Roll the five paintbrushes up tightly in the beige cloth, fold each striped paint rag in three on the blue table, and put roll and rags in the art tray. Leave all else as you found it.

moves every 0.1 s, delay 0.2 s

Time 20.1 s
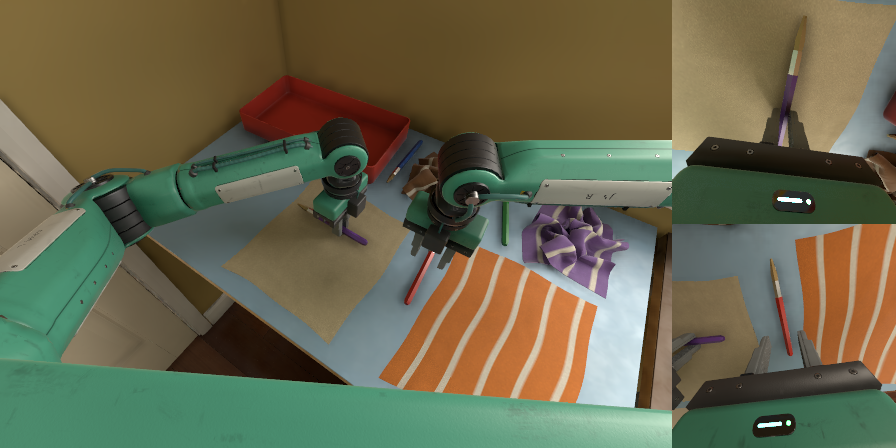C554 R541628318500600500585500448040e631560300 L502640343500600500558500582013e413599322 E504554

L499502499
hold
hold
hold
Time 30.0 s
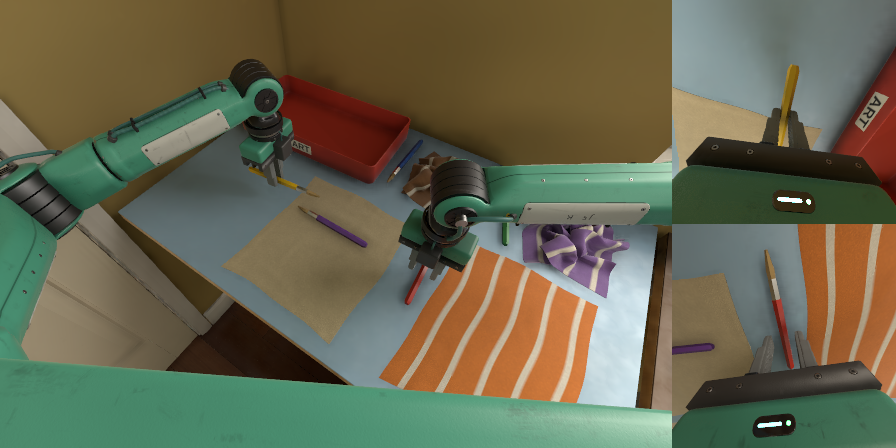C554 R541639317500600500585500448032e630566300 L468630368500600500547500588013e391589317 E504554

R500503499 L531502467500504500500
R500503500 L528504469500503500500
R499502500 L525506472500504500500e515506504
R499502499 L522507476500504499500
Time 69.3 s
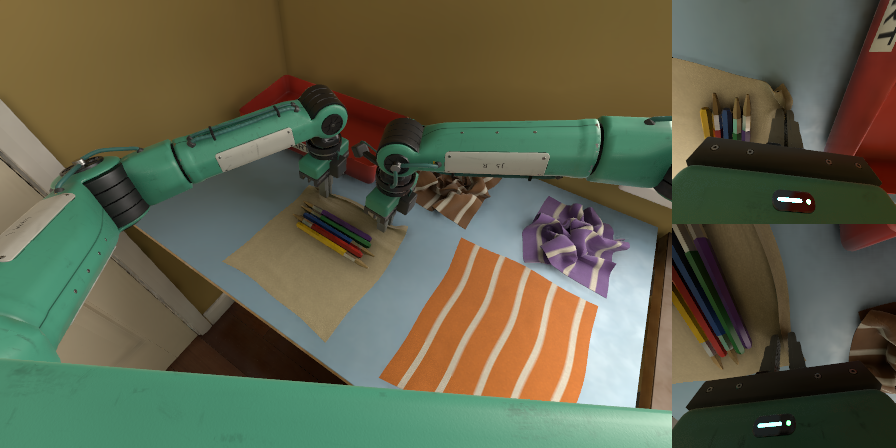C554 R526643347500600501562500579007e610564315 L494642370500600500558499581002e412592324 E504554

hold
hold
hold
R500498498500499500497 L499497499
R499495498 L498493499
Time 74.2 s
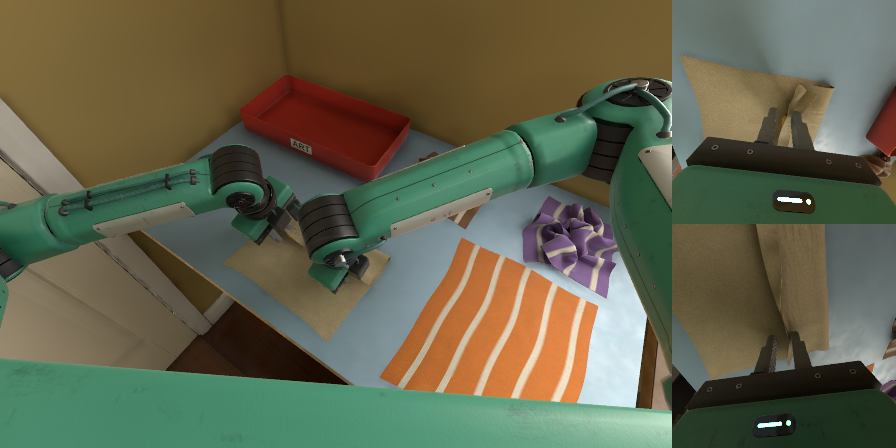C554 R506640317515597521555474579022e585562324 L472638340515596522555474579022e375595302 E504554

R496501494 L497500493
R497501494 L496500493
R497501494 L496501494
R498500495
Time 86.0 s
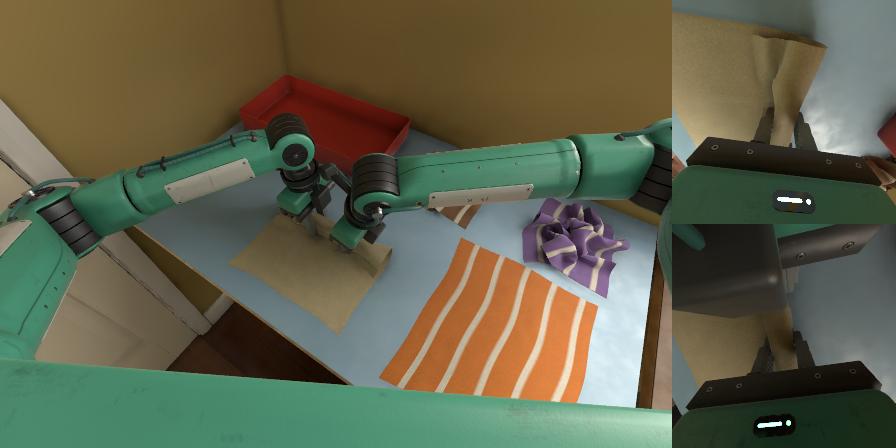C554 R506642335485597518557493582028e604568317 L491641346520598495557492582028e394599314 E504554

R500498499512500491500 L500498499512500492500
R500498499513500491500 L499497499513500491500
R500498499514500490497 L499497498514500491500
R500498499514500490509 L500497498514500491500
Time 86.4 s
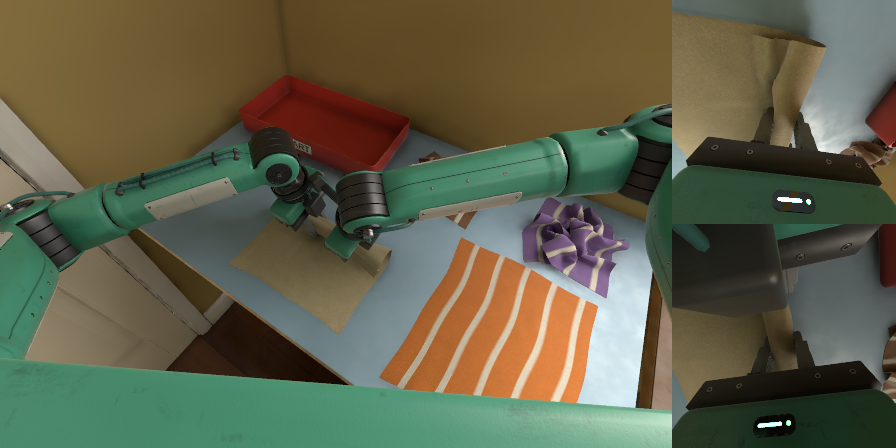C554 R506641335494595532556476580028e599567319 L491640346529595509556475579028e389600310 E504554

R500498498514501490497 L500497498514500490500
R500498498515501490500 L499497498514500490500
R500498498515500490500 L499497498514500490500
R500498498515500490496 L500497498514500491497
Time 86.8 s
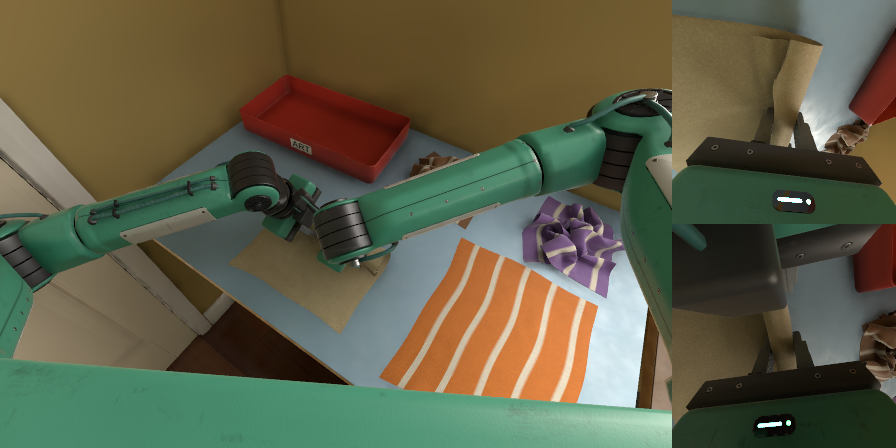C554 R505640335507586550551454573026e590564323 L490639345542587528550453572027e381603302 E504554

R500498498514500491509 L500497498514500491496
R499498498514501491497e464495505 L499497497514500490500
R499498498514501491509e459486505 L499497497514500490500
R499498498513500491497e459481504 L499498497513500492500
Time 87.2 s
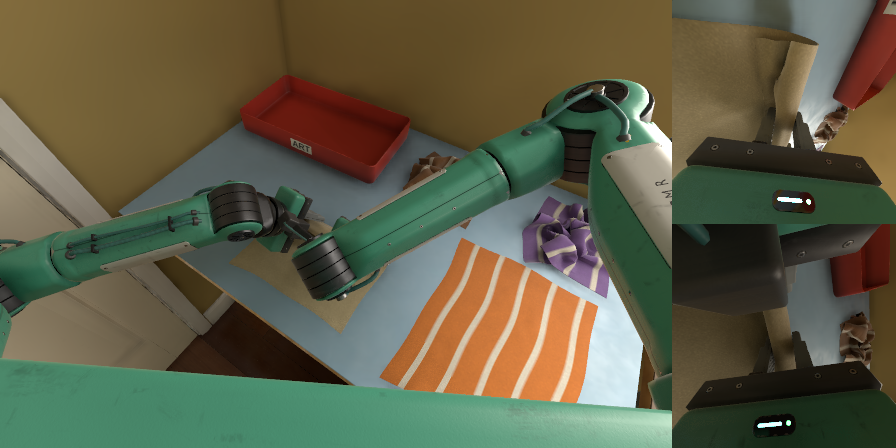C554 R505639334517573566543434561024e578563326 L490638345552573544543433561025e374606293 E504554

R500498498511500493500e462483501 L500498497510501493500
R501498499506500496500 L501498498506500496500
R501499499 L501498499503500498497
R501500499500500500497 L502499499501500500496
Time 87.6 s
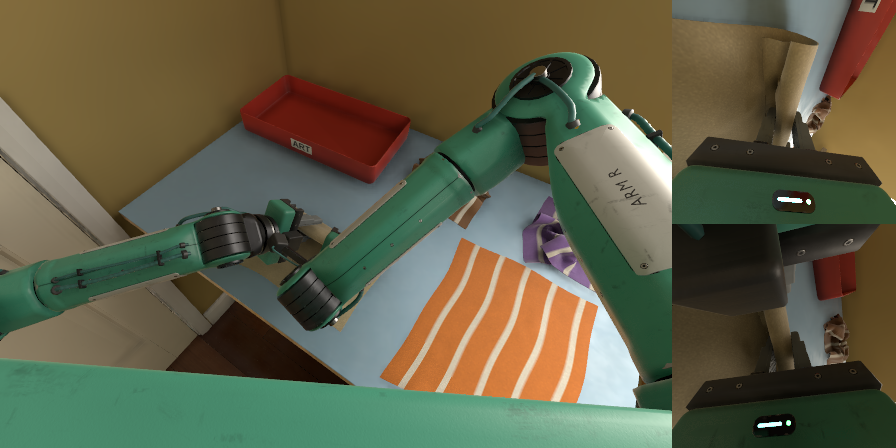C554 R505639333525558578535420548021e561557327 L489637344560559554535420548023e369610284 E504554

hold
L501500499500500500497
hold
hold
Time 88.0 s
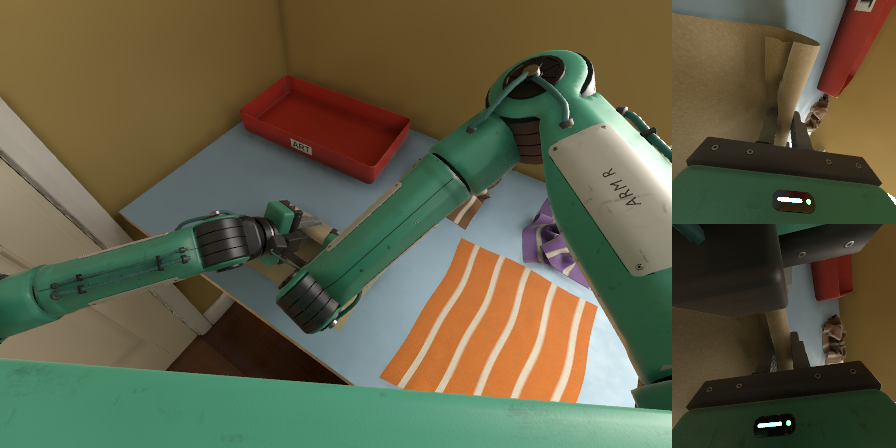C554 R505639333525557578534419548019e559557327 L489637344561557555534419547018e369610282 E504554

hold
hold
R501500499500500500508
hold
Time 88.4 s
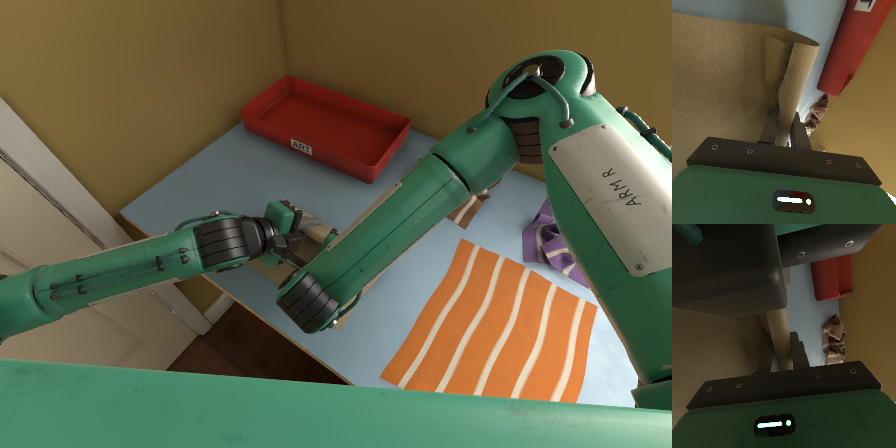C554 R505639333525557578534419548019e559557327 L489637344561557555534418547018e369610282 E504554

L501500499499500501497
L500500499499500501509
L500500499500500500497
L501500500500500500509
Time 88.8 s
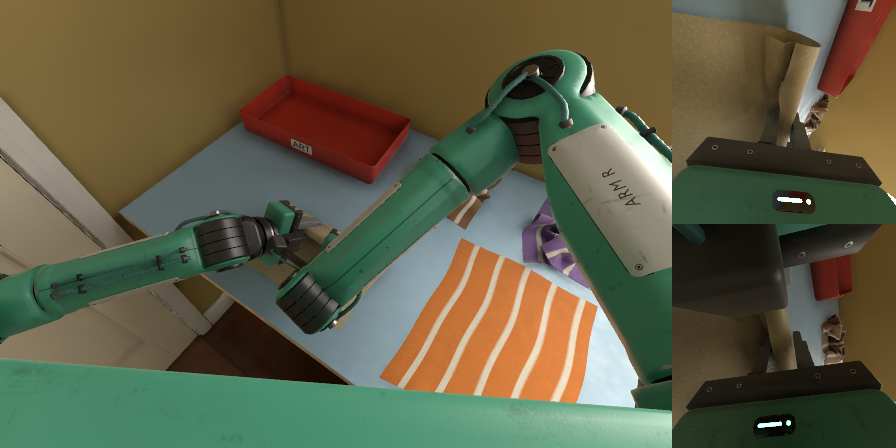C554 R505639333525557578534419548027e559557327 L489637344560558555534419547016e369610282 E504554

R500500499499500500503
R498498496e495495500
R496495492500500500503e490493500 L500499499
R494493489e489493499
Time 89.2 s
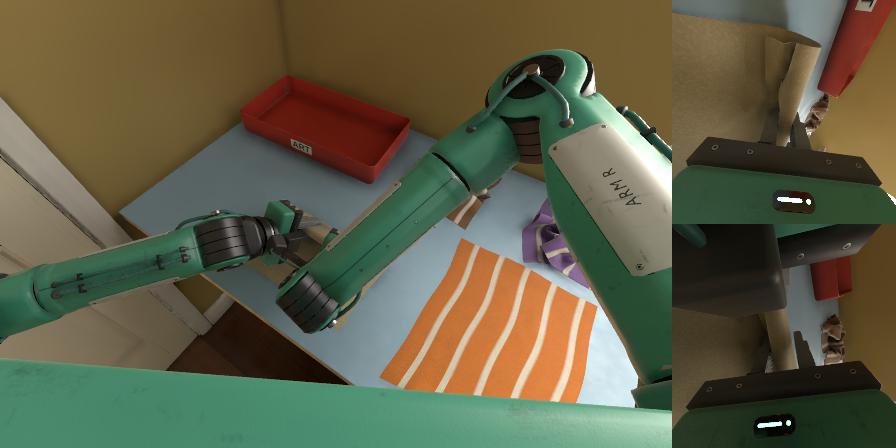C554 R504638333526557578534419548029e558556327 L489637344560558555534419547017e369610282 E504554

R494491489500500501508e491494499
R491487485e483484498
R489483481499500501508e479479497
R490487483493500504500e498486499
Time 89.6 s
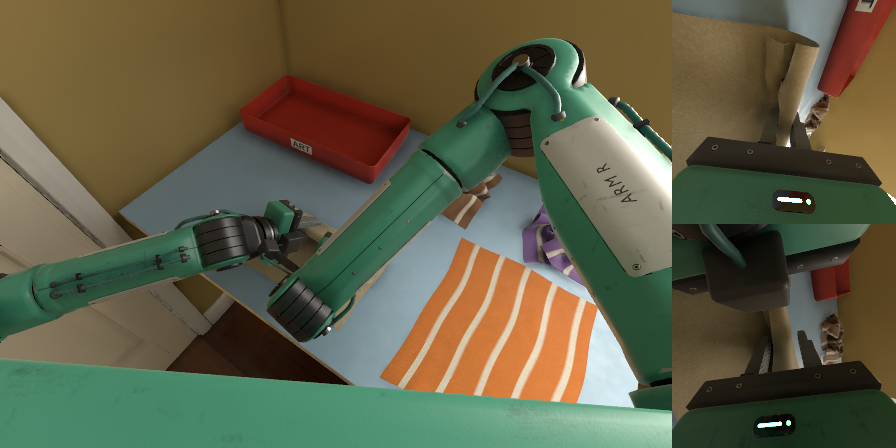C554 R502635329525557578535419548040e555553327 L489637344560558555534419547017e369610282 E504554

R495493490487500508512
R499495496485500510500
R500493498484500511513
R501492500484500511500
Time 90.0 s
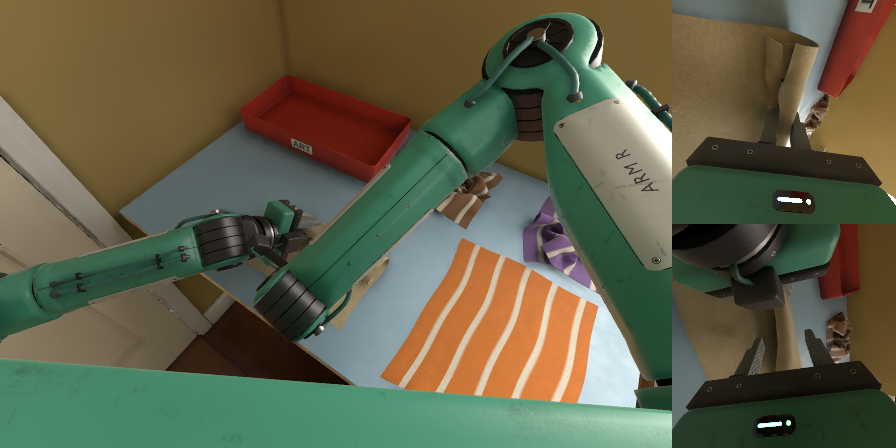C554 R499631324520568570540429557060e554547326 L489637344560558555534419548017e369610283 E504554

R504491503484500511512
R506493508484500511500
R508496511484500511513
R509501511484500511500
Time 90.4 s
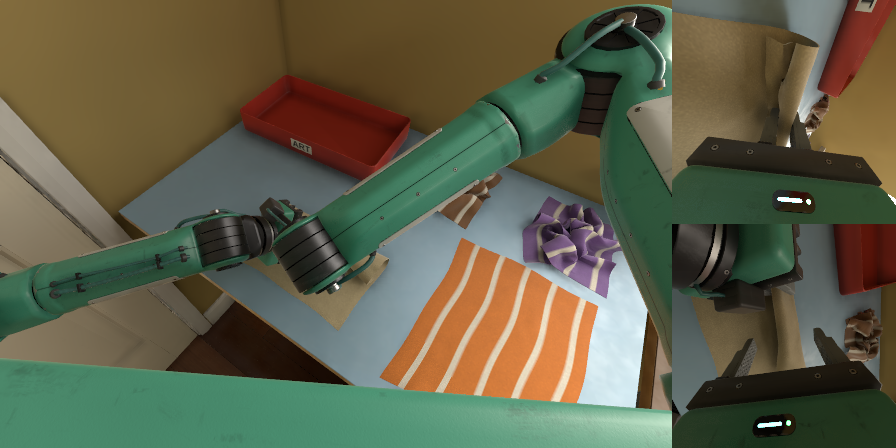C554 R499627325509584553550450571085e571545326 L489637344560558555534419548017e369610282 E504554

R509504510485500511507
R507507509485500511500
R505509507485500511500
R503509504485500510500
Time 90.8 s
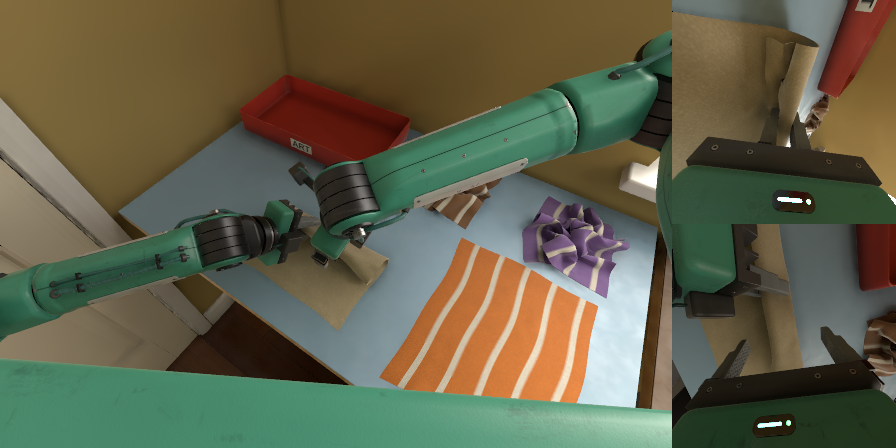C554 R502628330495594532556476579105e590547323 L489637344560558555534419548017e369610282 E504554

R502509501487500509500
R501508500493500506500
R501508499498500502500
R500510499
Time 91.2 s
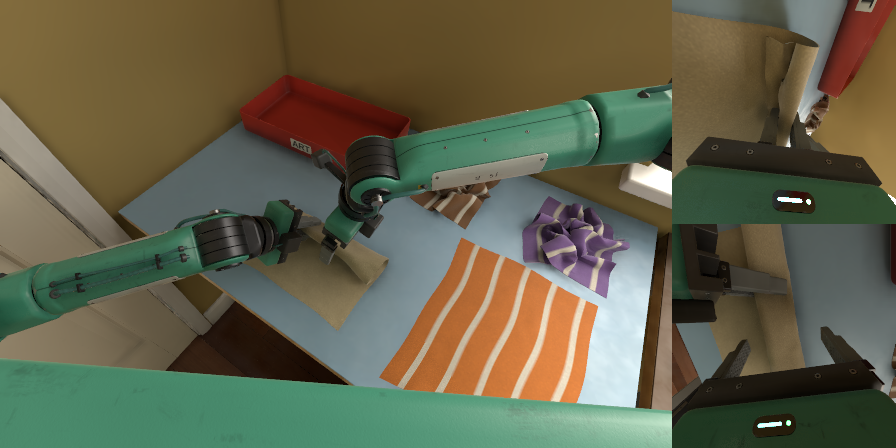C554 R503632331482597513557500582105e602554319 L489637344560558555534419548017e369610282 E504554

R500513499
R501516500 L501500499
R501515500
R501512499
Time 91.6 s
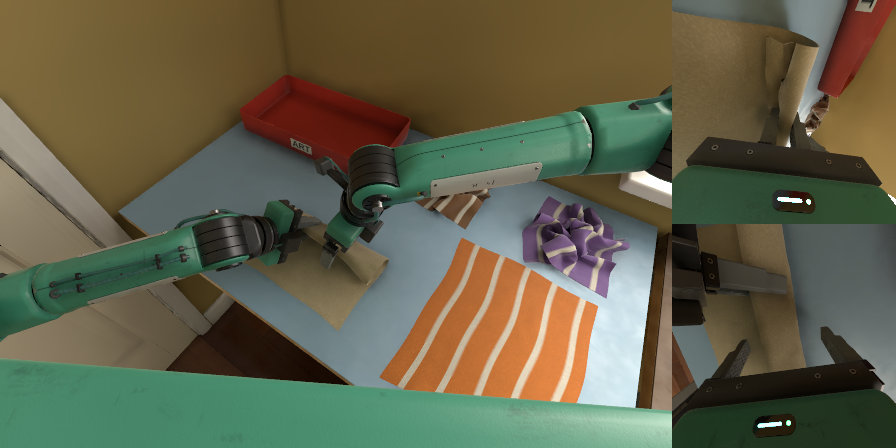C554 R503638331481597513557500582105e602559319 L489637344560558555534419548017e369610282 E504554

R500508499
R500505499
R500504499
R501503499
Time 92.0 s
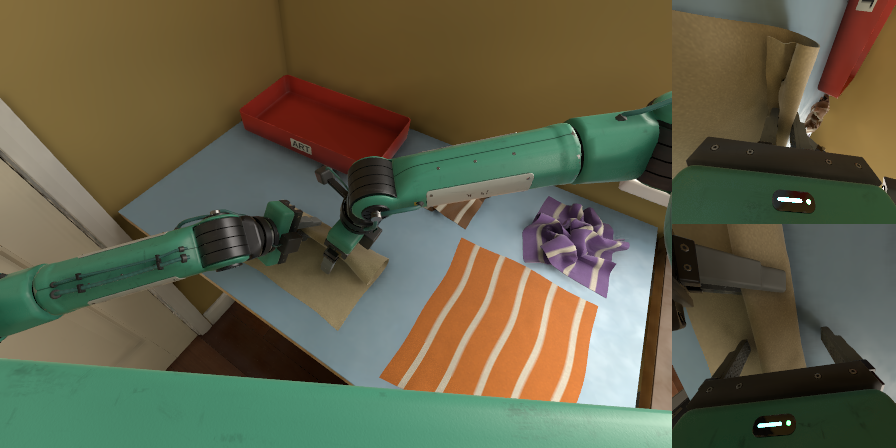C554 R503642331481597513557500582105e602561319 L489637344560558555534419548017e369610282 E504554

R501502499
hold
hold
hold
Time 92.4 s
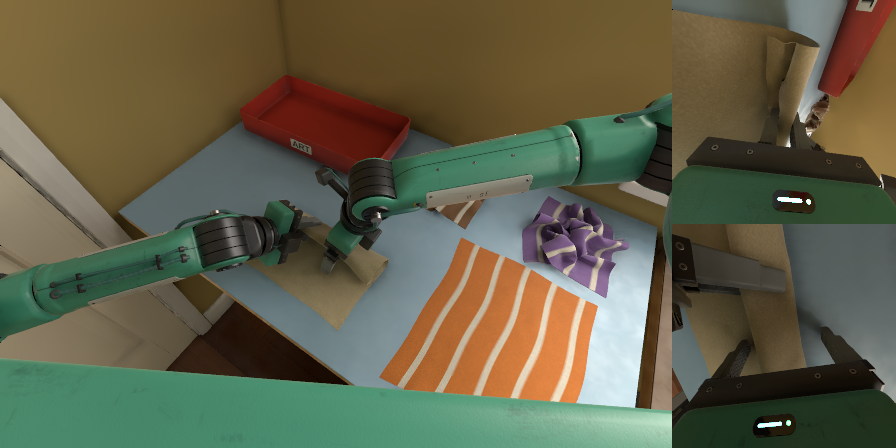C554 R503643332481597512557501582105e602562319 L489637344560558555534419548017e369610282 E504554

R501489499
R501477498500500499497
R499468497
R498468495501500500497
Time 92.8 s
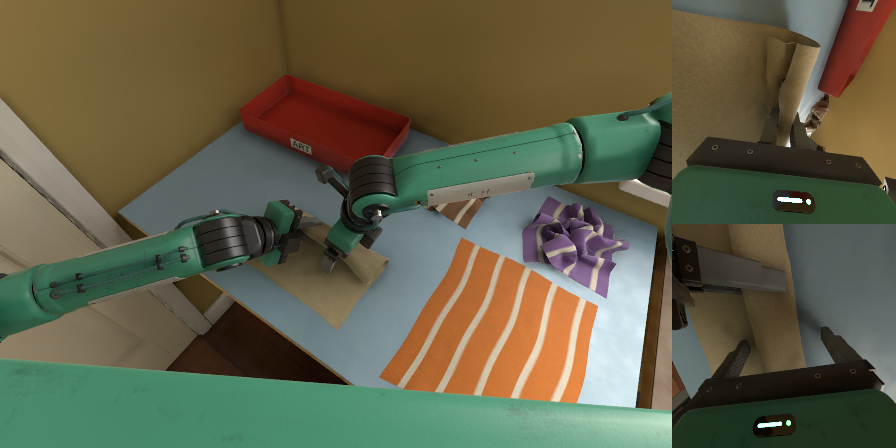C554 R503639331481597512557501582102e602559319 L489637344560558555534419548017e369610282 E504554

R497477494502500499500
R496488493502500499497
R494495491502500498500
R491497487503500498497
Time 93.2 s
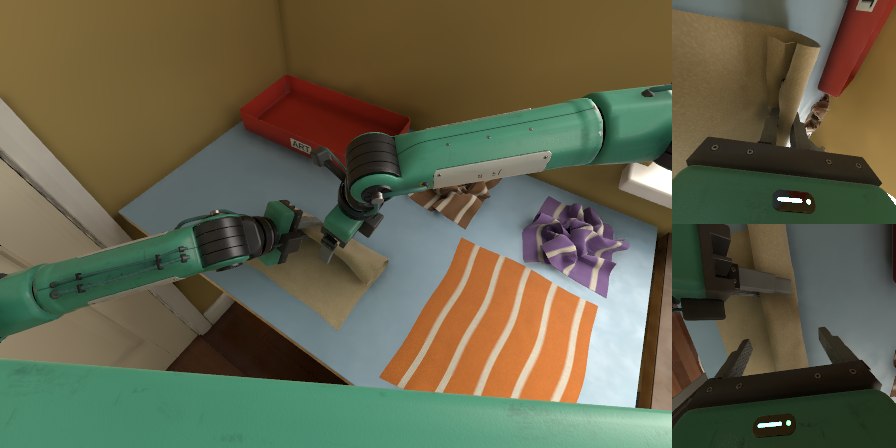C554 R502630330482597514557499582096e602554319 L489637344560558555534419548017e369610282 E504554

R489500484503500498500
R488503483503500498497
R489507485
R491510488502500499497
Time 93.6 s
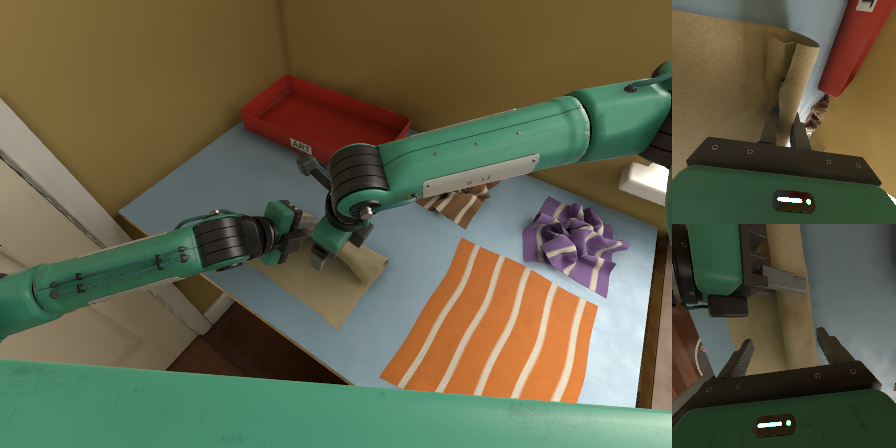C554 R498629324485597518557494582090e595553322 L489637344560558555534419548017e369610282 E504554

R495510493502500499500
R498509496502500499497
R501510500
R502513502501500500497
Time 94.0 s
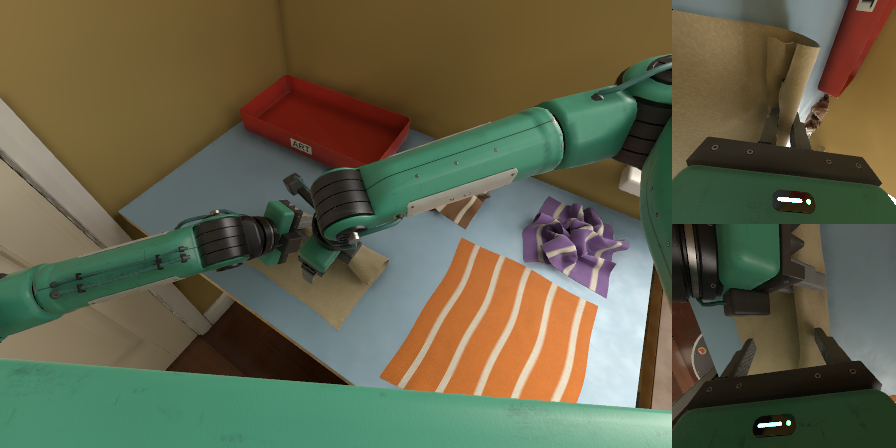C554 R495633321487597520557491582084e591555323 L489637344560558555534419548017e369610282 E504554

R503514502
R503514502500500500497
R502511501 L501498500500500499509
R502509499499500500497
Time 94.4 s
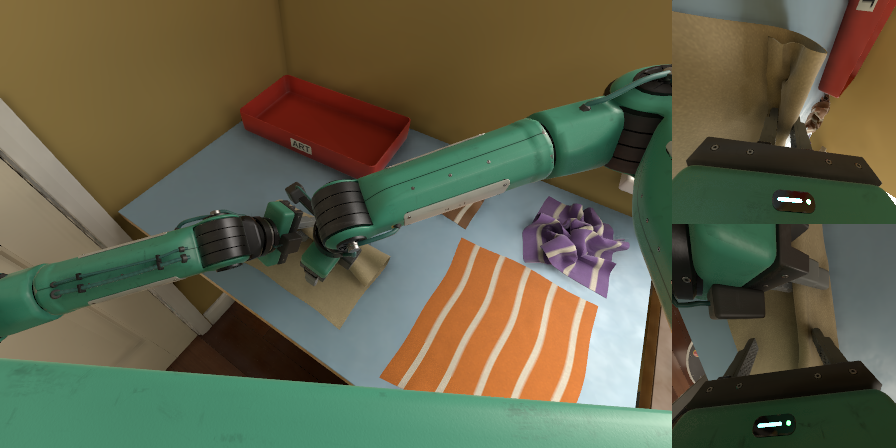C554 R495638322487597522557489581078e590558323 L489638344560558555535419547018e369610282 E504554

R501510499
R501511499498500501497 L501497499500500500509
R501513498
R501514498497500502497
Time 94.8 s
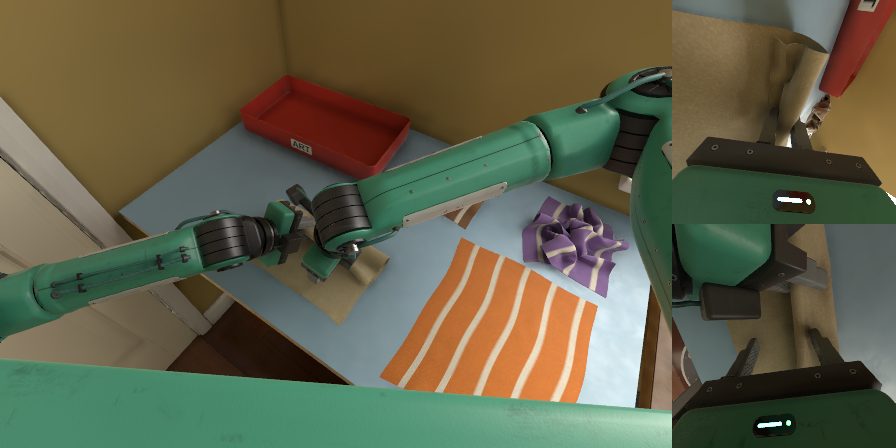C554 R496639323488597523557487581073e589558324 L489638344560558555535419547019e369610283 E504554

L502496500500499499509
hold
R500511498496500502497 L501497500500500499500
R500509498496500502500
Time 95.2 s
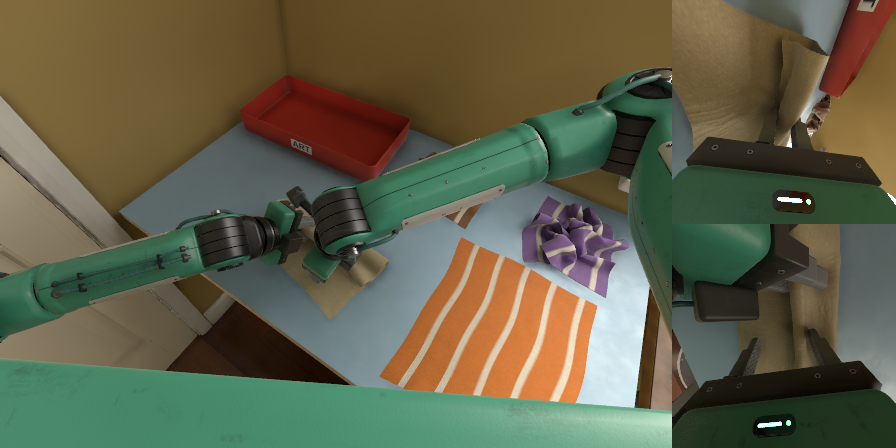C554 R496641323489596524557486581071e589559324 L490637344560558555535419548020e369610283 E504554

R500508497496500502497
hold
R501509497496500502497
hold
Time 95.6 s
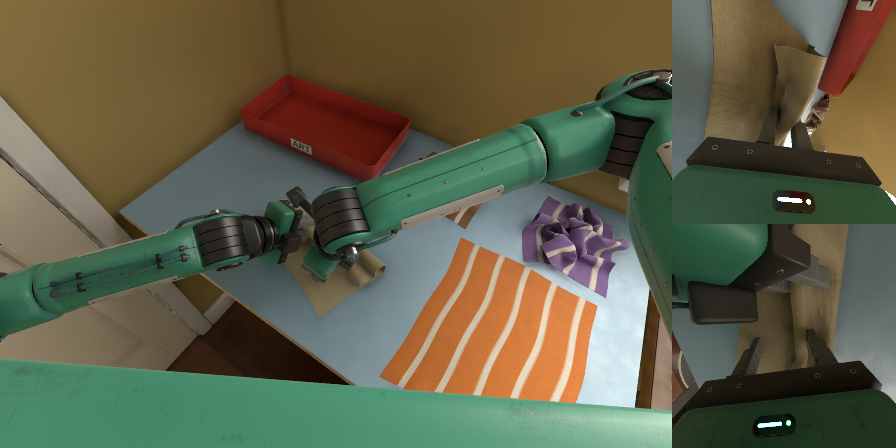C554 R496641323489596524557486581066e589559324 L489637344560558555535419547020e369610283 E504554

L501499500
hold
hold
hold
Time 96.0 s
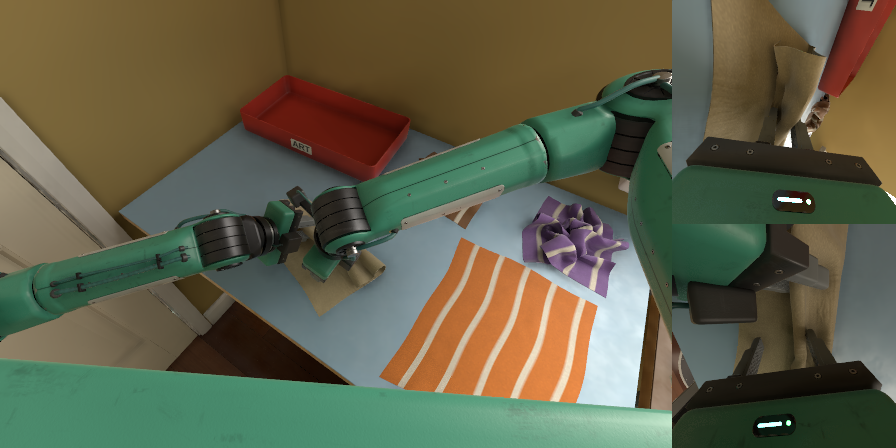C554 R496641323489596524557487581063e589559324 L489637344560558555535419547020e369610283 E504554

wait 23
R500503497497500502505
R500497496
R500491497
R501486497497500502500
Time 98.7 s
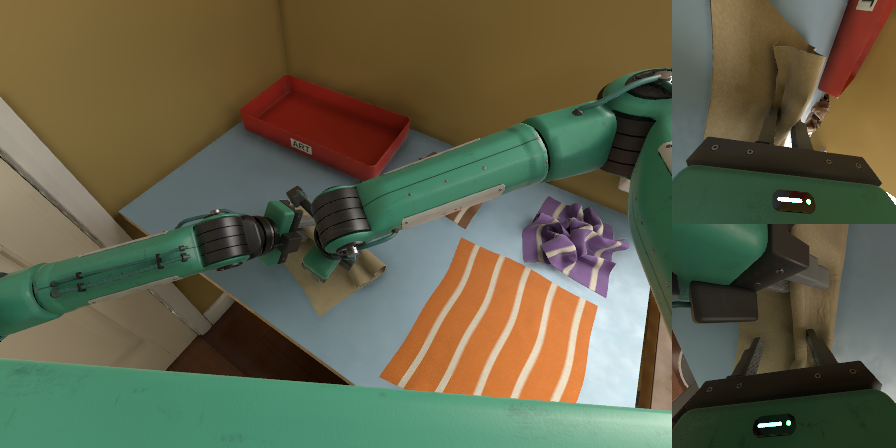C554 R496640323489596524557487581069e589559324 L489637344560558555535419547020e369610283 E504554

R502485497497500502500
R504486497497500502500 L500500498500500500497
R509484497497500502500 L501500499500500500496
R514481496497500502500
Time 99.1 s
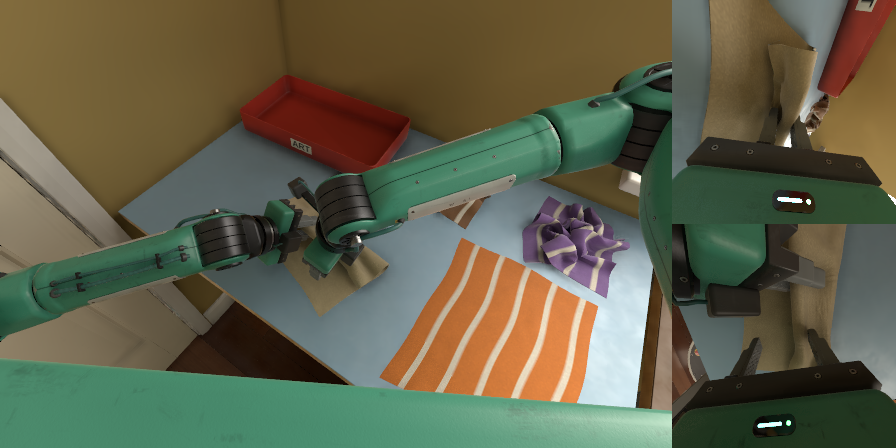C554 R496635322487597520557491581068e591557323 L489637344560558555534419548017e369610283 E504554

R520479495498500502500
R523479494498500502500
R524481493497500502500
R522484493497500502500
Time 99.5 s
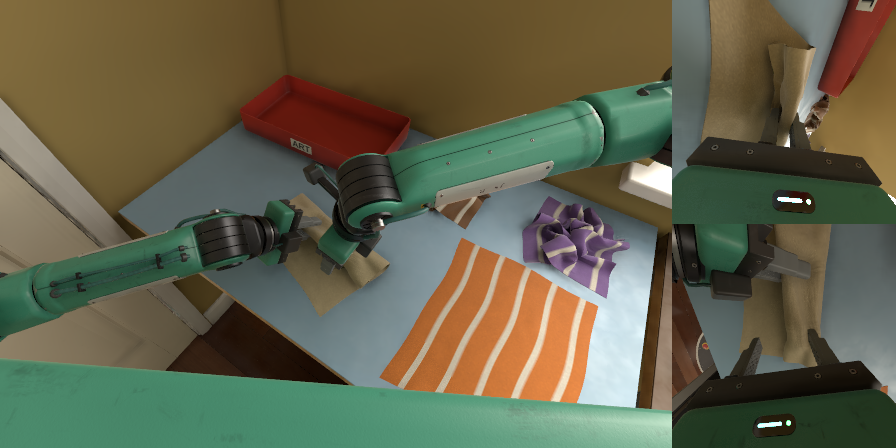C554 R503627321484597517558496582068e599552320 L489637344560558555534419548016e369610282 E504554

R517489494498500501500
R512493494498500501500
R506497496
hold
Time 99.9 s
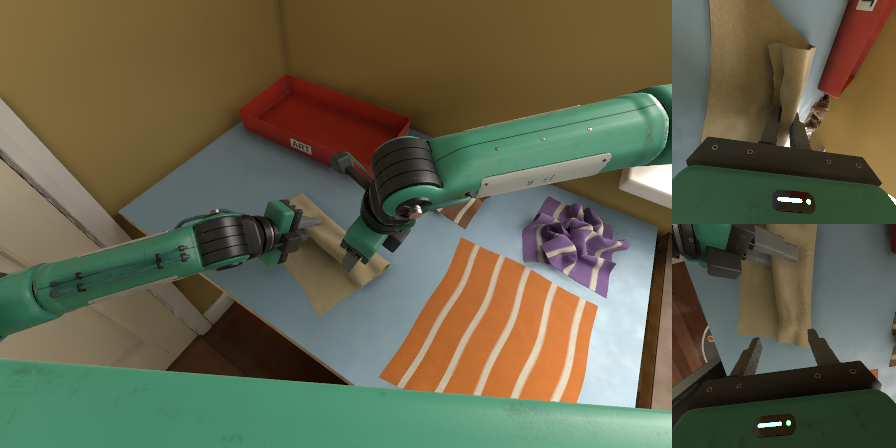C554 R511622318481597513558500582068e610549315 L489637344560558555534419548016e369610283 E504554

hold
hold
L500499499
L500499499500500500507
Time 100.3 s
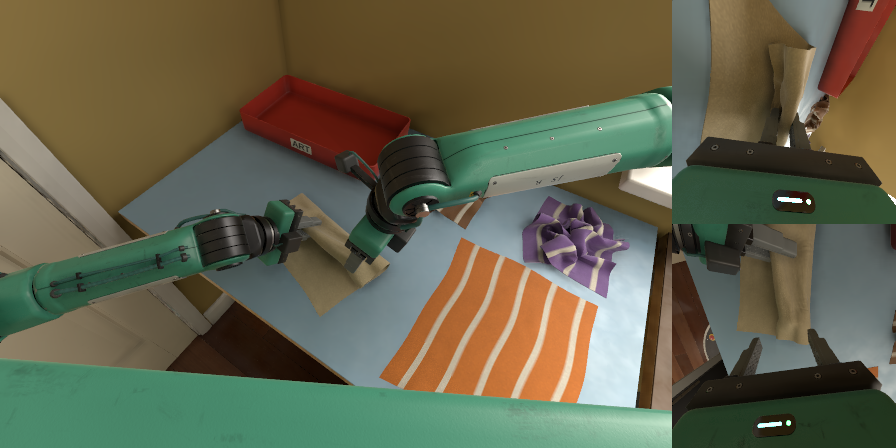C554 R512621318481597512558501582068e612549314 L489637344560558555534419548016e369610282 E504554

hold
L501498500501500500507
L501497501
L501497500
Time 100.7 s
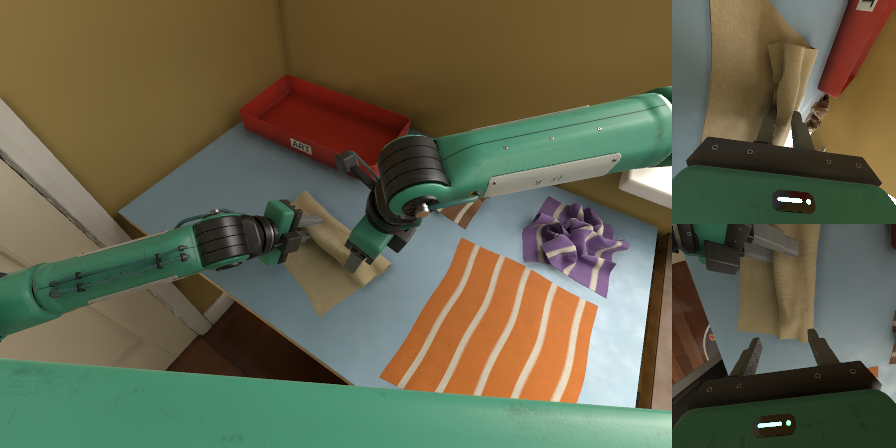C554 R512621318481597512558501582068e612549314 L489637344560558555534419548030e369610282 E504554

L499498497
L497498493
L496498492
L495498492
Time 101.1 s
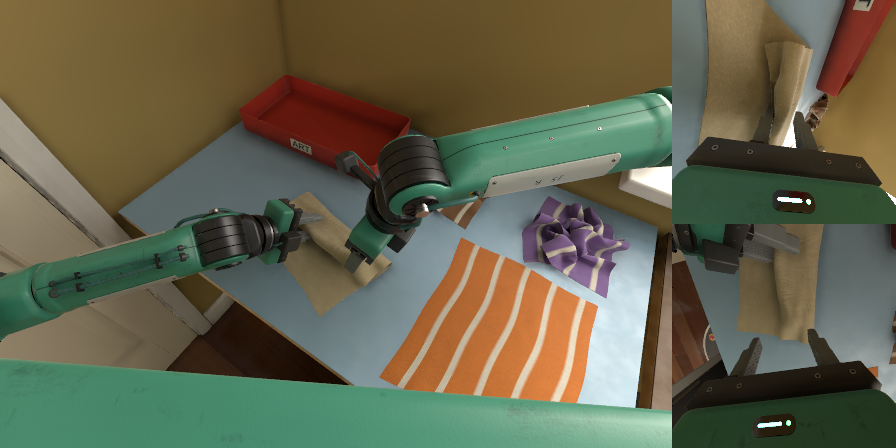C554 R512621318481597512558501582068e612549314 L489636343560558555534419547030e368610282 E504554

L495498492
R500499499501499499497 L495498492
R499499496501497498500e494494503 L495495491
R497499493502496497497 L494492490
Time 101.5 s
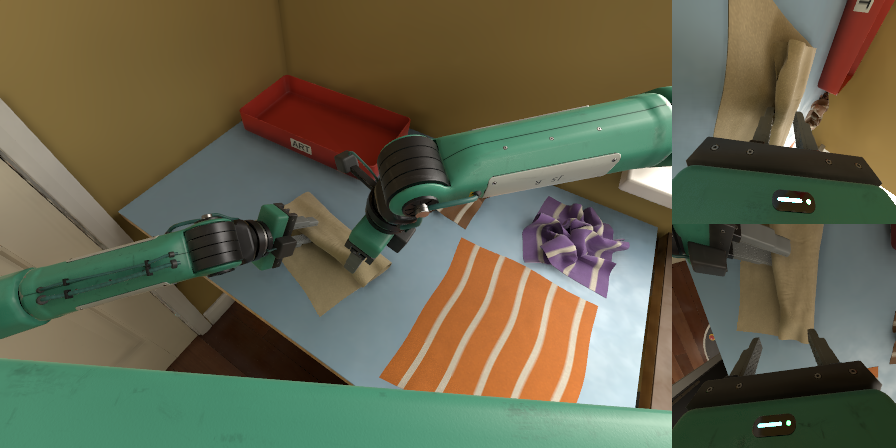C554 R511621318481597513557500582065e612549314 L487635340560558555534419547030e366608280 E504554

R494499490502495497500 L493490489
R492500487502494496497 L494491489499499500500
R490500484502494496500 L494493492494498503500
R489499482502494496497 L494495495488497507500
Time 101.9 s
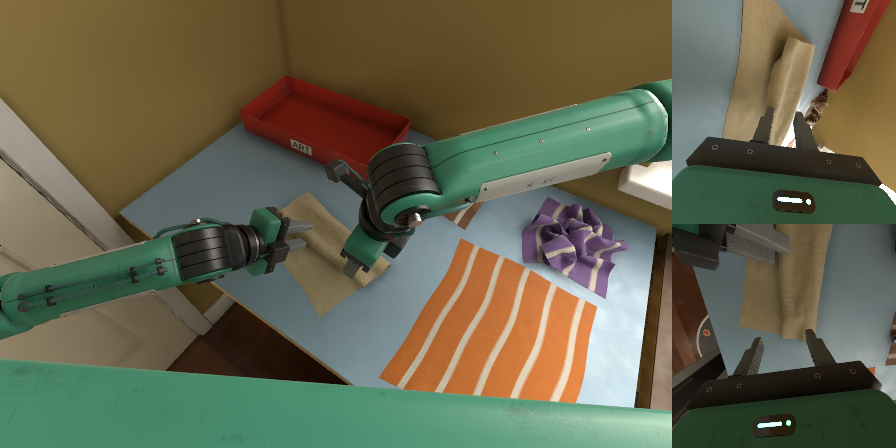C554 R510622315484598514552497585059e609547316 L484633337560558555534419547030e363607278 E504554

R490499483502495497500 L493494496485496509500
R491500485502495497497 L491492495485496509500
R493500488502495497500 L488490496485496509500
R495499491502496498497 L486488497485495509500
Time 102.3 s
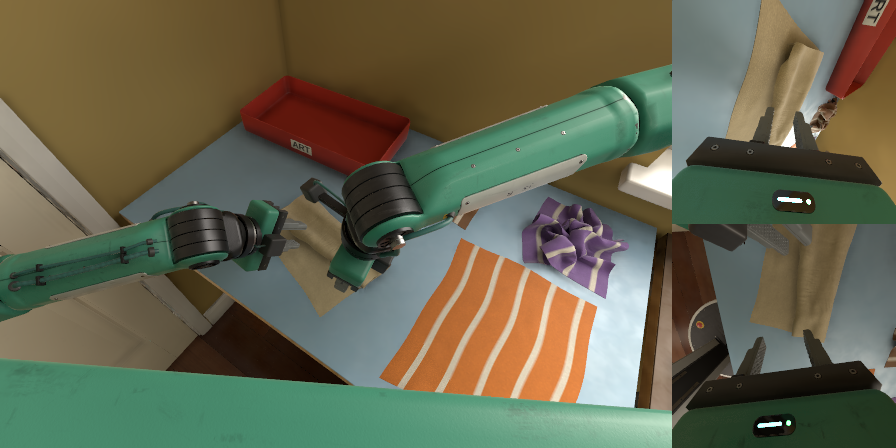C554 R505622308488598515545491589053e600546319 L481631334552571547538431562030e364603282 E504554

R498499495 L483487500486495509500
R500499497500500500497 L482487502486496509500
L480487504485496509500
R501500499500500500497 L480488505485496509500
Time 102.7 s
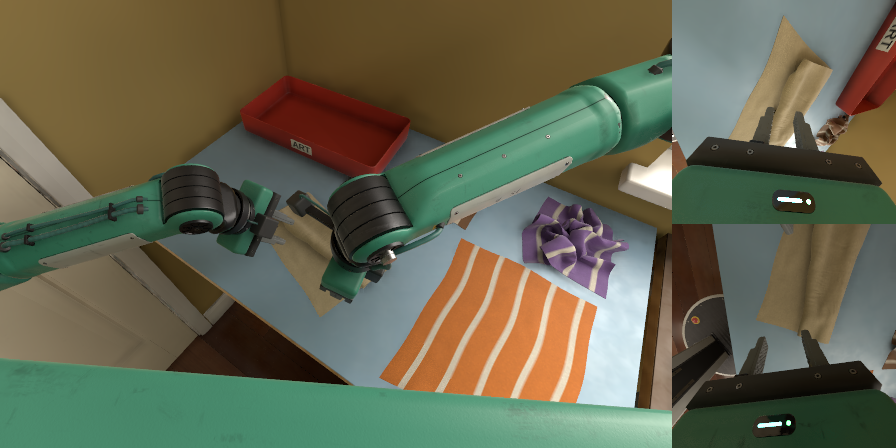C554 R503622305490598517541488591047e594545321 L475626334540585534541451577030e365597290 E504554

L481490506485496509500
R501499499500500500497 L483492506485496509500
L486494506485495509500
R500499499500500500497 L489495505486495508500
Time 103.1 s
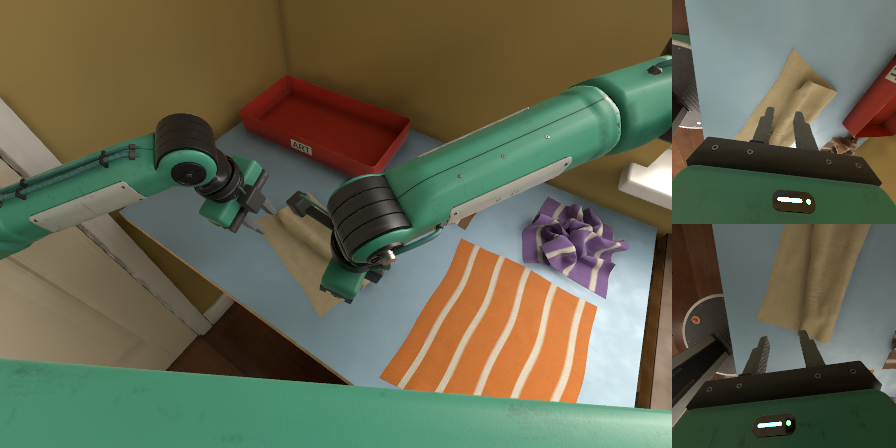C554 R503622305490598517541489591041e594545321 L466622336527595516541474587030e366590296 E504554

L492497505490497506500
R501500499500500500497 L494498505495499504500
hold
R501499499500500500497
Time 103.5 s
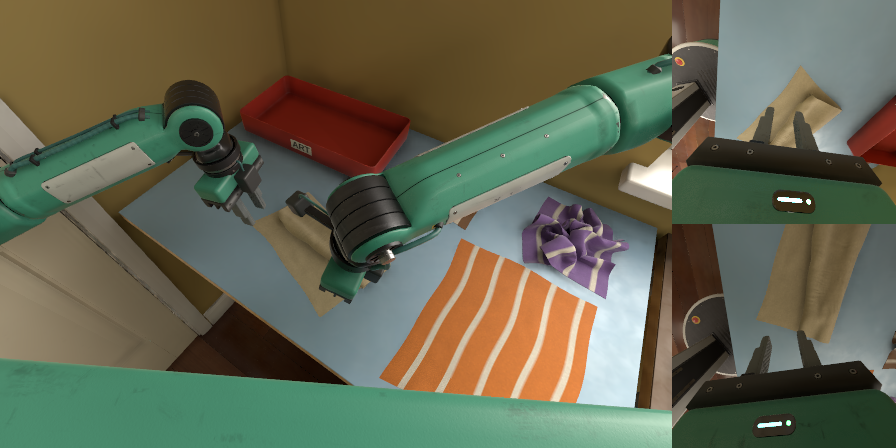C554 R503622305490598517541489591035e594545321 L461620339517599499538494592030e370587301 E504554

hold
hold
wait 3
R500499499501500500497
hold
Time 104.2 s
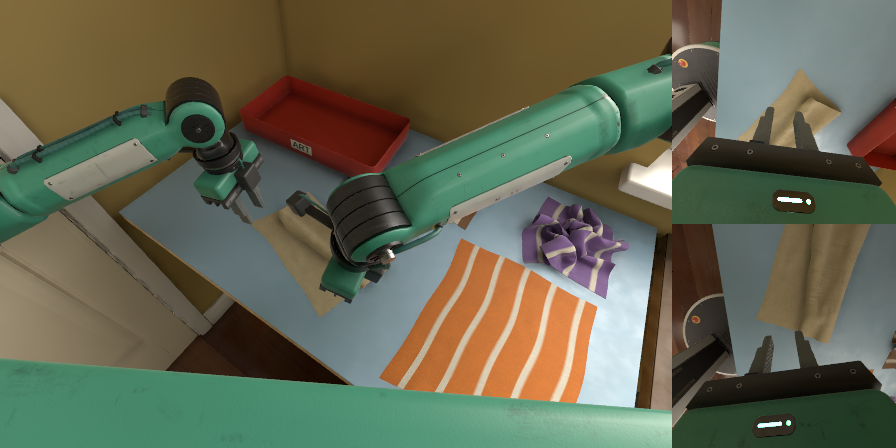C554 R503622305490598516541489591032e594545321 L461620339516599499538494592030e370587302 E504554

hold
R501500499
hold
hold
hold
